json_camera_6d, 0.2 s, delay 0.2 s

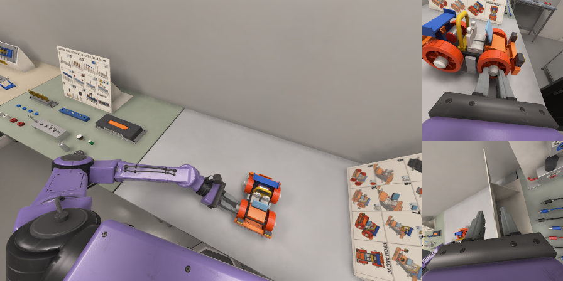R 688 166 338, -9 -15 98, 79 59 17, 36. L 88 246 598, 82 56 10, -41 72 -56, 19. Base. Camera 1520, 0 -62 -79
{"right": {"position": [0.688, 0.166, 0.338], "rotation": [0.610, -0.790, -0.061, 0.787, 0.594, 0.166], "gripper": 0.036}, "left": {"position": [0.088, 0.246, 0.598], "rotation": [0.388, -0.421, -0.820, -0.413, 0.716, -0.563], "gripper": 0.019}, "base": [0.000, 0.000, 0.000]}

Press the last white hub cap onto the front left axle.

{"right": {"position": [0.688, 0.166, 0.338], "rotation": [0.610, -0.790, -0.061, 0.787, 0.594, 0.166], "gripper": 0.036}, "left": {"position": [0.087, 0.244, 0.599], "rotation": [0.388, -0.421, -0.820, -0.413, 0.716, -0.563], "gripper": 0.000}, "base": [0.000, 0.000, 0.000]}
